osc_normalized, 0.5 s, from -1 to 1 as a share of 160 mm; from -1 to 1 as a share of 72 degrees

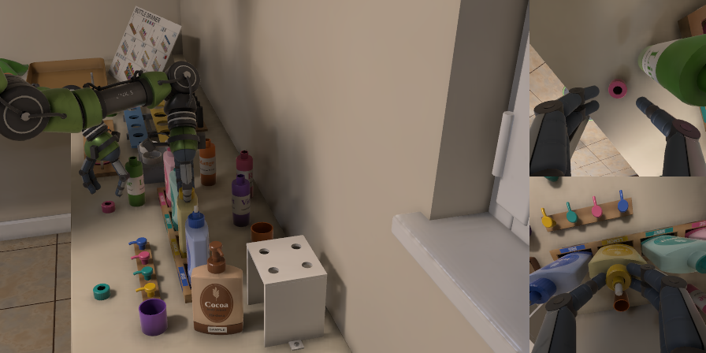R 592 -62 162, 0 2 -100, 9 100 2, 25, tips 0 -22 145, 12 20 147, -12 21 146. L 424 187 63, -2 1 -100, 82 -57 -2, 51, tips 0 35 145, 12 -34 146, -12 -33 146. Base. Camera 431 -1274 812, 24 86 -45, 96 -27 0

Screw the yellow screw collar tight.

[0.000, 0.000, 0.000, 0.000, 0.000, 0.000, 0.43, 0.000, -0.089, 0.021, 0.000, 0.088, 0.016, 0.000, 0.079, 0.015, 0.000, 0.000, 0.000, 0.000, 0.000, 0.000, 0.19, 0.000, 0.000, 0.000, 0.000, 0.000, 0.000, 0.000, 0.000, 0.000, 0.000, 0.000, 0.000]
